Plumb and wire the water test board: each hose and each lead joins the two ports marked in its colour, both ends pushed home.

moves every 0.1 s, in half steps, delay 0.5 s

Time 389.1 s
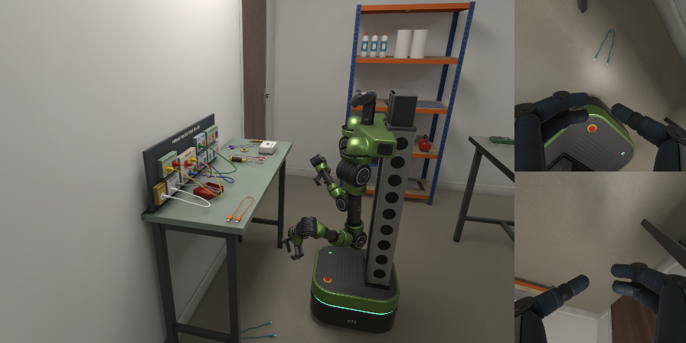C521 R619745799498596529404507471026t500478630i512521631m488521631e641740716 L544751598486599507453487587026t500522629i512479630m488479630e625739617

R502550499e500552500 L499550498e498552499
R502552499e500552500 L499550498e500552500
R502552499e500552500 L502550499e500552500
R500552500e500552500 L502552499e500552500
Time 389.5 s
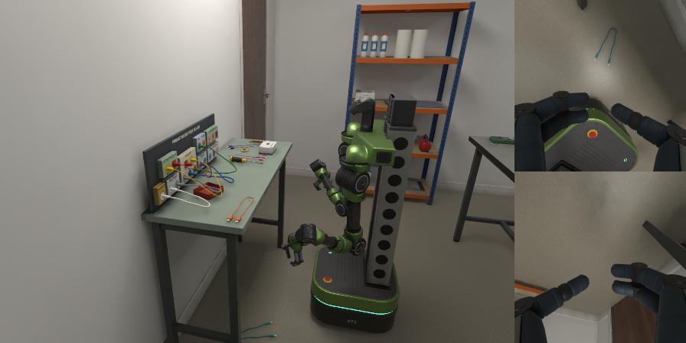C521 R619753799498596529404507471026t500478630i512521631m488521631e641747716 L544759598486599507453487587026t500522629i512479630m488479630e625746617

R500550500e500552500 L502550499e500552500
R500550500e500552500 L500552500e500552500
R502550499e500552500 L500552500e500552500
R502552499e500552500 L500552500e500552500
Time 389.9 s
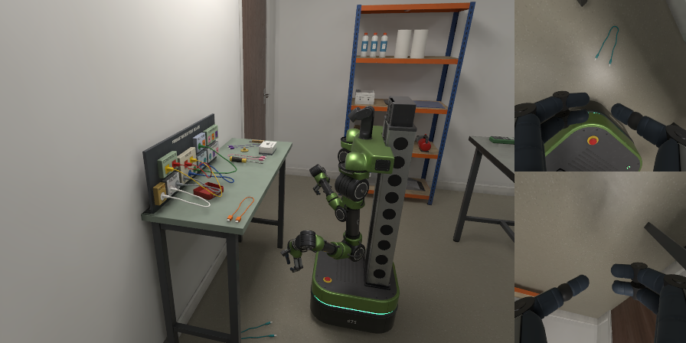C521 R619763799498596529404507471026t500478630i512521631m488521631e642758716 L544769597486599507453487587026t500522629i512479630m488479630e625757617

R502552499e500552500 L502552499e500552500
R500550500e500552500 L502550499e500552500
R500548500e498552501 L502550499e500552500
R500544500e497552503 L500544500e498552499
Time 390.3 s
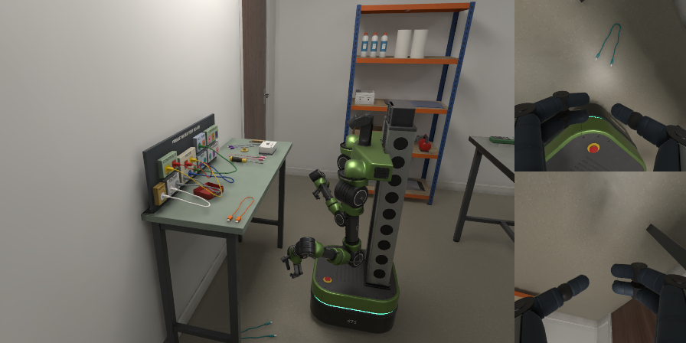C521 R619772799498596529404507471026t500478630i512521631m488521631e641767716 L544778598486599507453487587026t500522629i512479630m488479630e625766617

R500538500e496552507 L500538500e493552496
R502530499e495540506 L500528500e494542495
R502520499e499526502 L500520500e497526497
hold
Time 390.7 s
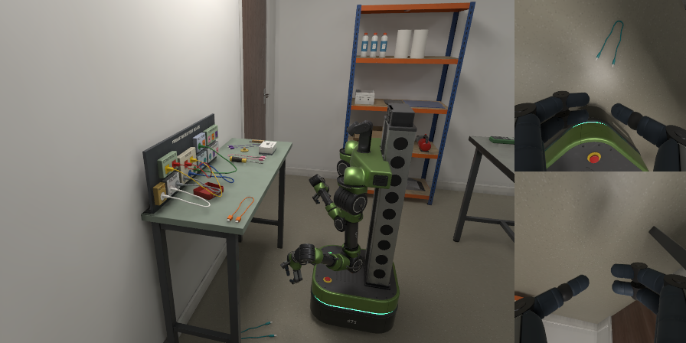C521 R619780799498596529404507471026t500478630i512521631m488521631e642774716 L544786598486599507453487587026t500522629i512479630m488479630e625773617

hold
hold
hold
L490522507
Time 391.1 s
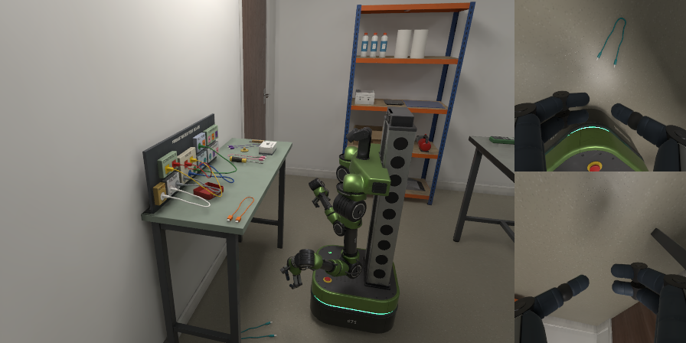C521 R619787799498596529404507471026t500478630i512521631m488521631e641783717 L544793598486599507453487587026t500522629i512479630m488479630e624782616

L477546515499502498500
L462578526499504496500
L452600533498504494500
L445616539500506494500
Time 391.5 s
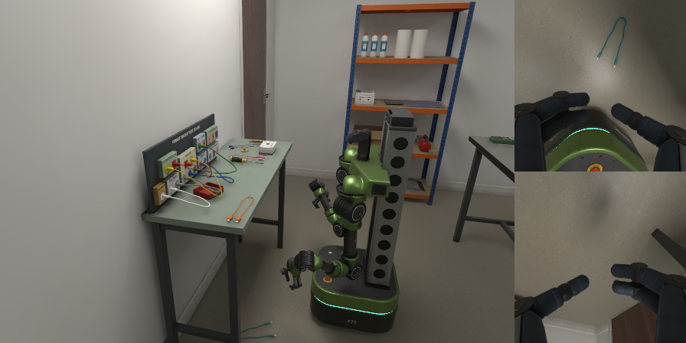C521 R619788799498596529404507471026t500478630i512521631m488521631e641784717 L544794598486599507453487587026t500522629i512479630m488479630e624783616

L442620543500506494500
L440622543498508492500
L439624541498508492500
L437624542498508492500
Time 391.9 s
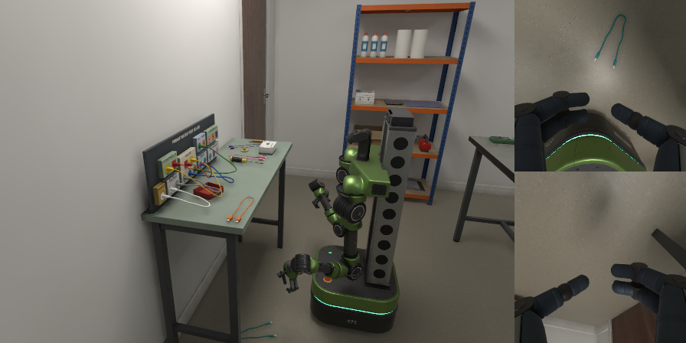C521 R619788799498596529404507471026t500478630i512521631m488521631e641784717 L538805601489599507454489588026t500522629i512479630m488479630e625783615

L439624541498508492500
L445626539498506492500
L452630533498506494500
L464632525499506496500
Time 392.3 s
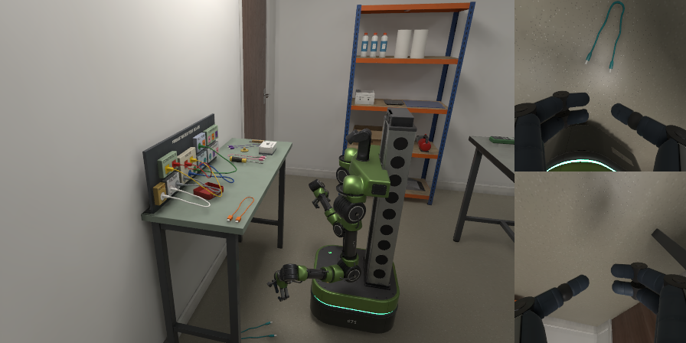C521 R619788799498596529404507471026t500478630i512521631m488521631e641784717 L528826609494600506457492590026t500522629i512479630m488479630e621783612

L476630518499504496500
L488612508
L495588504500502500500
L498552501
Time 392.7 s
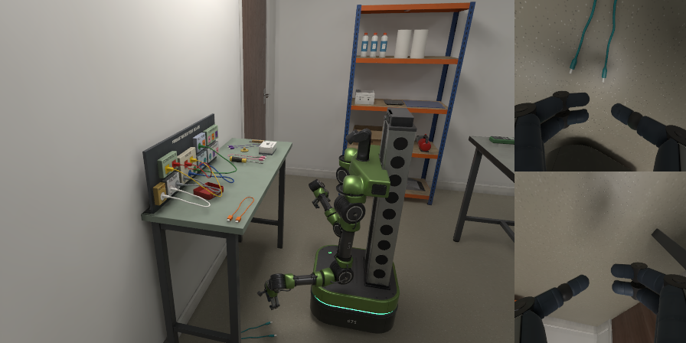C521 R619788799498596529404507471026t500478630i512521631m488521631e641784717 L519845615500600505461495592026t500522629i512479630m488479630e612784610

hold
hold
hold
hold
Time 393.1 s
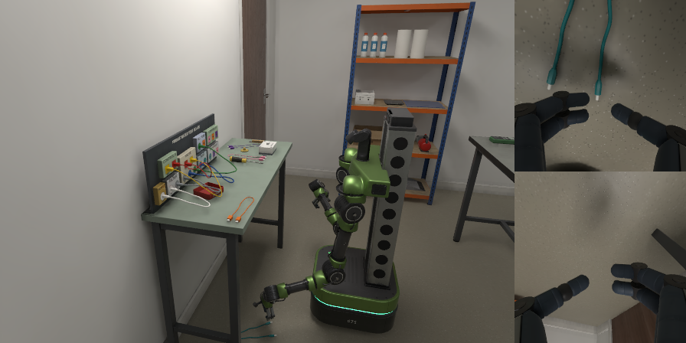C521 R619788799498596529404507471026t500478630i512521631m488521631e641784717 L515869617503600504463497593026t500522629i512479630m488479630e600783608

hold
hold
L498500501
hold
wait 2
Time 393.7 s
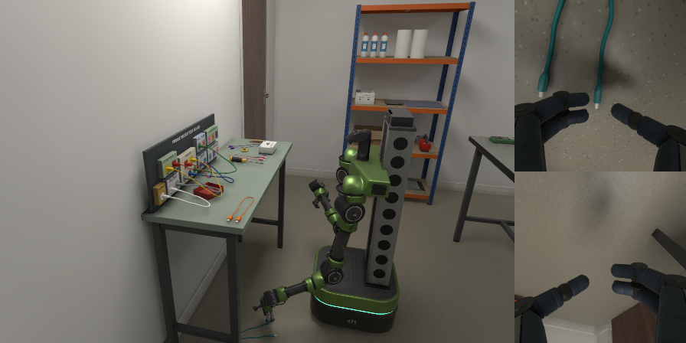C521 R619788799498596529404507471026t500478630i512521631m488521631e641784717 L515872617502600505463497593026t500522629i512479630m488479630e599782608

L502512501
L504526501
L506536500
L506538498
L504540499502500499500
L500542500
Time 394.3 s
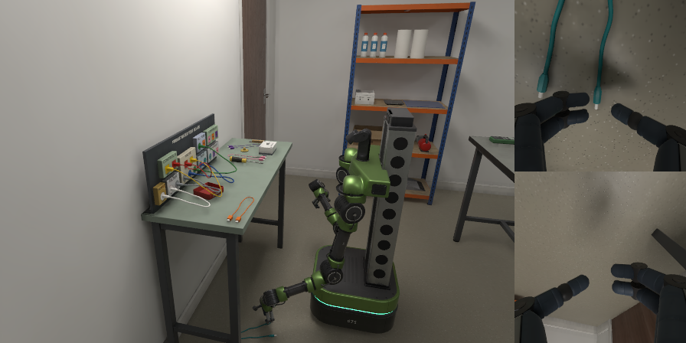C521 R619788799498596529404507471026t500478630i512521631m488521631e641784717 L515872618502600505463497593026t500522629i512479630m488479630e598782608

L500536500
L500528500
L500516500
hold
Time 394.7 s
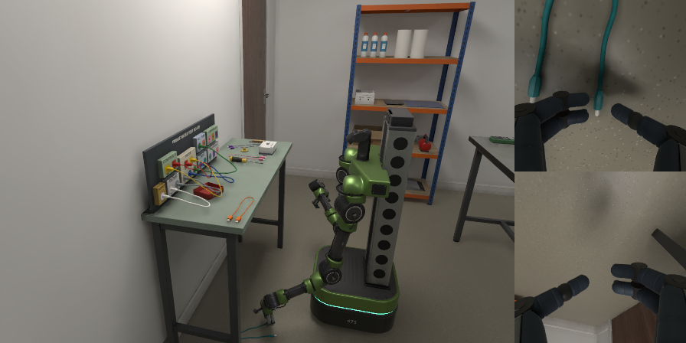C521 R619788799498596529404507471026t500478630i512521631m488521631e641784717 L516878618502600505463497593026t500522629i512479630m488479630e597782608

Lt500501501
Li500500502
Lm500500501
hold
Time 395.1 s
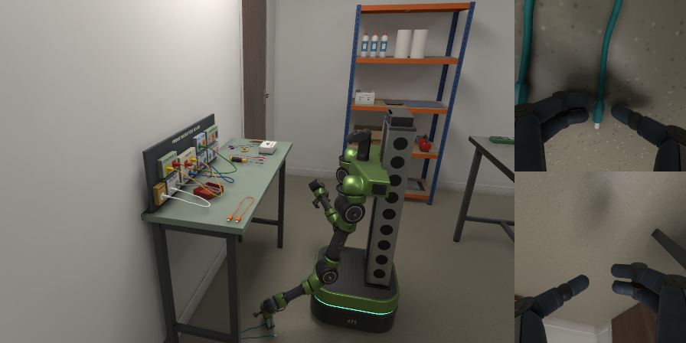C521 R619788799498596529404507471026t500478630i512521631m488521631e641784717 L516883618502600505463496593025t500521629i512479629m488479630e592781607

Lt500496501i500504502m500504501
Li500504501
L502510499499500498500m500505500
Lt500496501i500504501m500505500
Lt500496501i500504501m500505500
Lt500496501i500504501m500505500
Lt500495500i500505500m500504500
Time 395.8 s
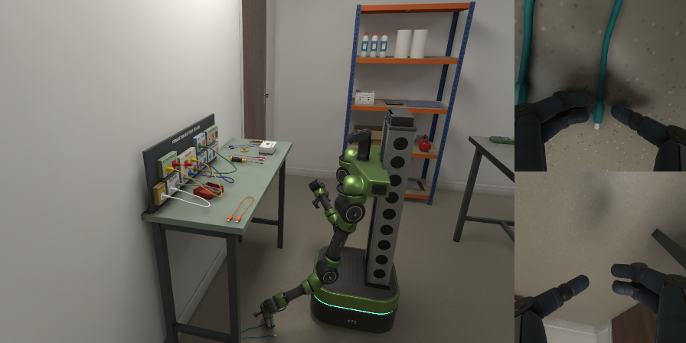C521 R619788799498596529404507471026t500478630i512521631m488521631e641784717 L515883618502600505463496593022t500520629i512480630m488481631e592781607

Li500505500m500503500
Lt500495500i500505500
Lt500499500i500499500
Lt500495498i500502499m500504498
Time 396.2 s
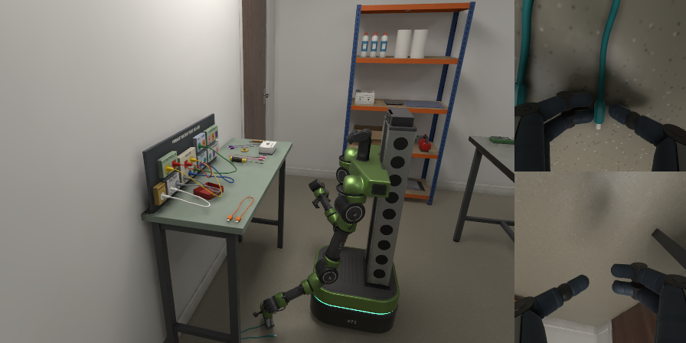C521 R619788799498596529404507471026t500478630i512521631m488521631e641784717 L515883618502600505464496593016t500518629i512483630m488487631e592781607

L505510496t500490495i500505497m500507496
Lt500487493i500507496m500509495
Li500507497
hold
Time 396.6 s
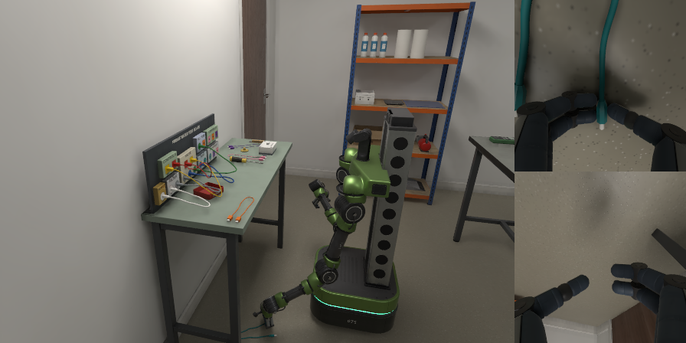C521 R619788799498596529404507471026t500478630i512521631m488521631e641784717 L515883618502600506464495593011t500517629i512488630m488489631e592781607

Lm500508496
hold
hold
hold
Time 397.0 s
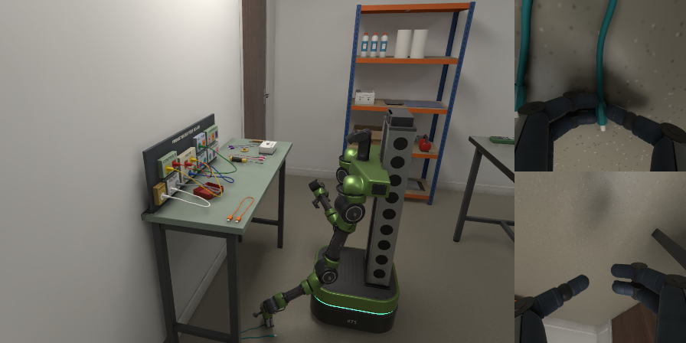C521 R619788799498596529404507471026t500478630i512521631m488521631e641784717 L515884618502600505463496593006t500514627i512489628m488491629e591781607

hold
L504498499
L504482499
L504460499
L500436500
L500438500
L502460499
L500482500
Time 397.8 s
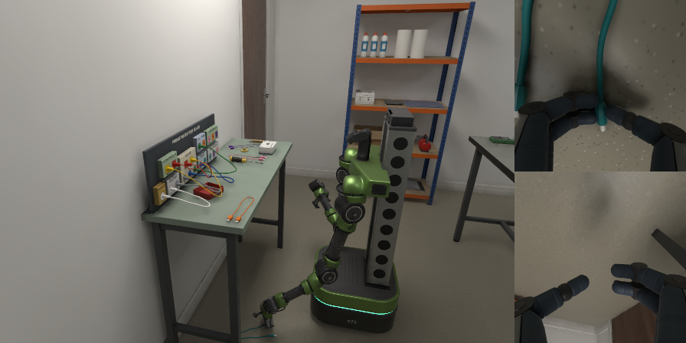C521 R619788799498596529404507471026t500478630i512521631m488521631e641784717 L515884618502600505463496593006t500514627i512490628m488491629e592781607

hold
hold
L502472499
L503444497499502502500
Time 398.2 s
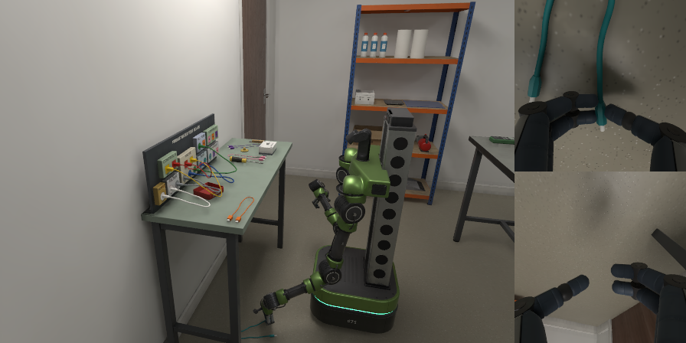C521 R619788799498596529404507471026t500478630i512521631m488521631e641784717 L516876617503600505463496593006t500513626i512489629m488490630e597782608

L512410490493510511500
L518390484485522519500
L527378479474542531500
L528376475463558538500
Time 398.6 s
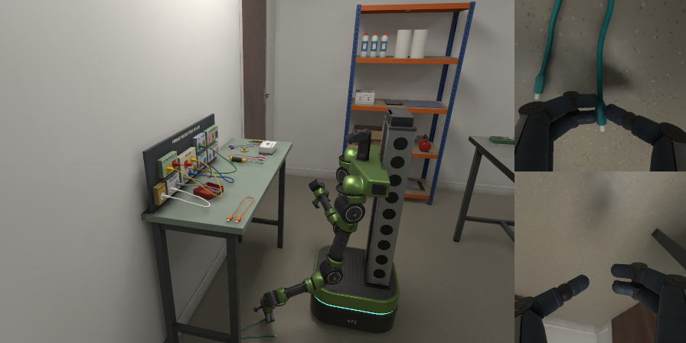C521 R619788799498596529404507471026t500478630i512521631m488521631e641784717 L516873617503600505463496593006t500513626i512489629m488490630e598782608

L522384475454572543500
L511396476450578542500
L496408478447582539500
L483418478446582537500
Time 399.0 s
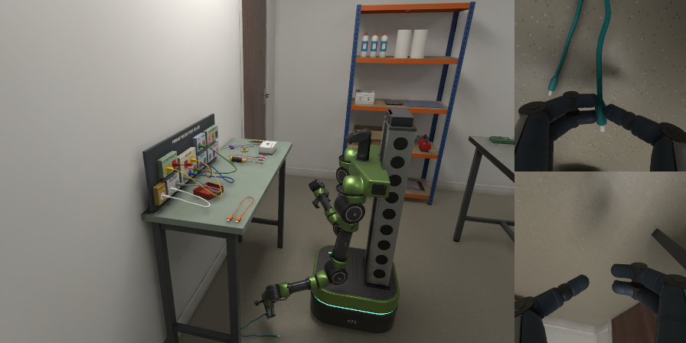C521 R619788799498596529404507471026t500478630i512521631m488521631e641784717 L517858616496600500471499596006t500513626i512489629m488490630e610784609

L475426478447582533500
L475432478448580528500
L479436479447580524500
L485440479448578520500
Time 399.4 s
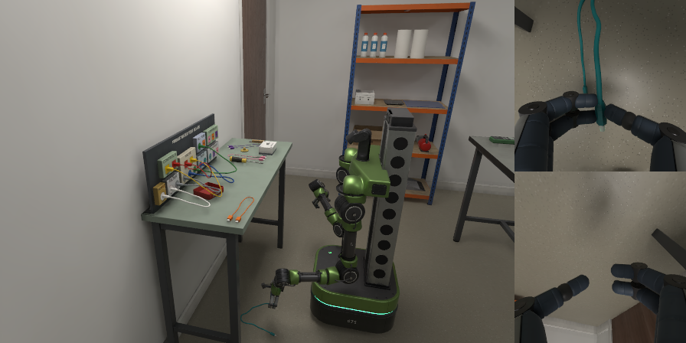C521 R619788799498596529404507471026t500478630i512521631m488521631e641784717 L520838611467593482510523597006t500513626i512489629m488490630e623783611

L494446481448576516500
L499450482449574511500
L503452482450572507500
L507452481449570503500
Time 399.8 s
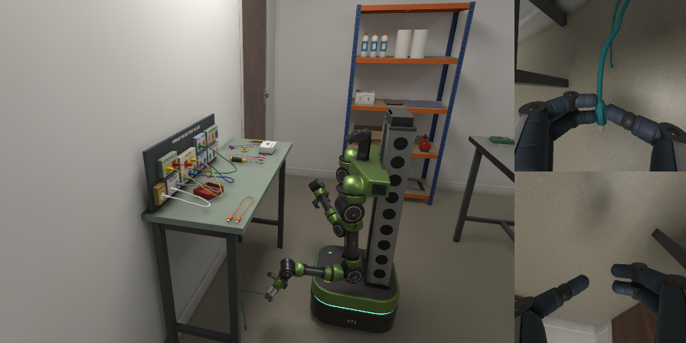C521 R619788799498596529404507471026t500478630i512521631m488521631e641784717 L516827607443579477541552575006t500513626i512489629m488490630e626783610

L509454483450568500500
L512456484451568498500
L512458486450568494500
L512458486451568490500
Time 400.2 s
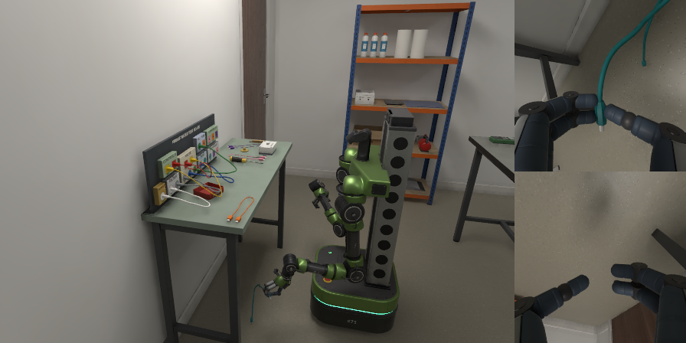C521 R619788799498596529404507471026t500478630i512521631m488521631e641784717 L514816604425565487561575525006t500513626i512489629m488490630e630782611

L512458486450566488500
L515460487449564484500
L524462489451564481500
L533462492449564478500
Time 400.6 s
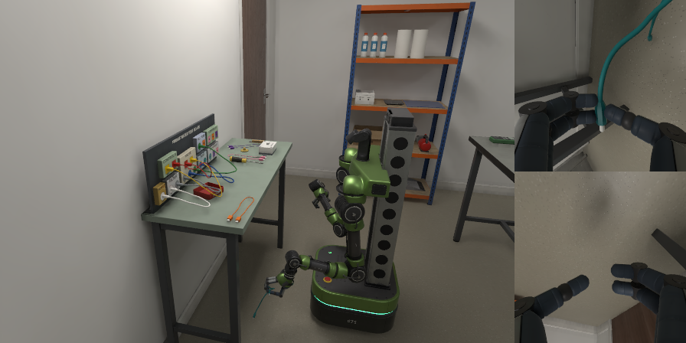C521 R619788799498596529404507471026t500478630i512521631m488521631e641784717 L515809601422563499562577482006t500513626i512489629m488490630e631782611

L551462495451566475500
L564464498450566471500
L568466498451564469500
L560468499452562466500
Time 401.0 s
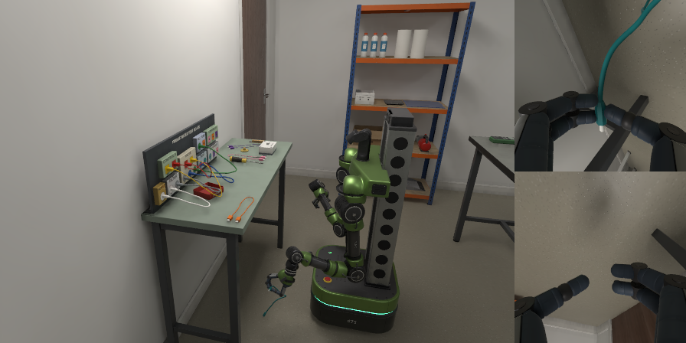C521 R619788799498596529404507471026t500478630i512521631m488521631e641784717 L517802599428569509550560438006t500513626i512489629m488490630e629782611

L544472499457554469500
L529476498465544475500
L514486498478528484500
hold
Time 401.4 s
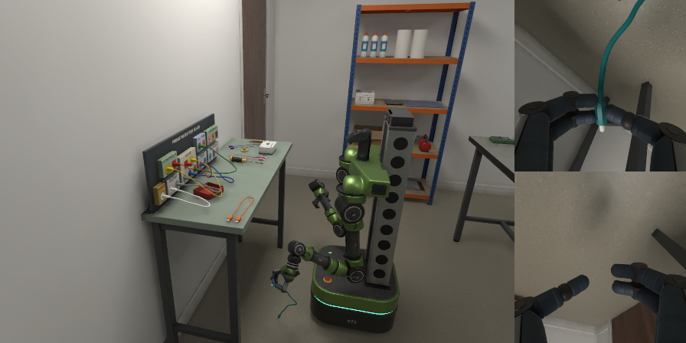C521 R619788799498596529404507471026t500478630i512521631m488521631e641784717 L527795598446583511523527407006t500513626i512489629m488490630e630782610

hold
hold
hold
hold
